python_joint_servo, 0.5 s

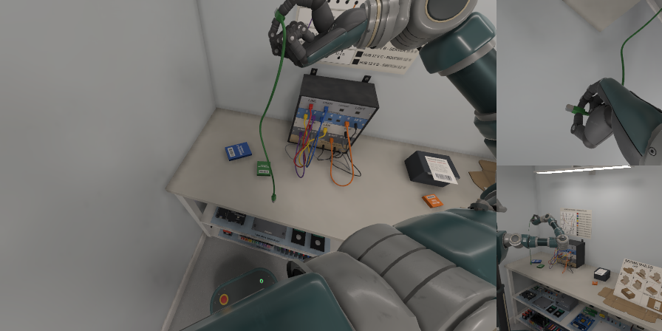R joints -34 85 63 120 144 -48 153, 450 -211 539, 56 71 44, 9 47 -88, 0, tips 18 36 106, 19 56 108, 6 45 63, -10 43 56, -22 42 51. Torso joints 720. Base. Camera 119 -33 631, 53 -21 -82, -37 -93 0
arm.servo_j([-0.601, 1.478, 1.097, 2.100, 2.515, -0.832, 2.673])
arm.gripper.move(0.000)
arm.move_thumb(0.018, 0.036, 0.106)
arm.move_index(0.019, 0.056, 0.108)
arm.move_middle(0.006, 0.045, 0.063)
arm.move_ring(-0.010, 0.043, 0.056)
arm.move_little(-0.022, 0.042, 0.051)
torso.move(0.720)
base.move(0.000, 0.000, 0.000)

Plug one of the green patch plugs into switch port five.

arm.servo_j([-0.602, 1.473, 1.093, 2.104, 2.522, -0.823, 2.665])
arm.move_thumb(0.018, 0.041, 0.104)
arm.move_index(0.020, 0.050, 0.104)
arm.move_ring(-0.010, 0.043, 0.055)
arm.move_little(-0.021, 0.041, 0.051)
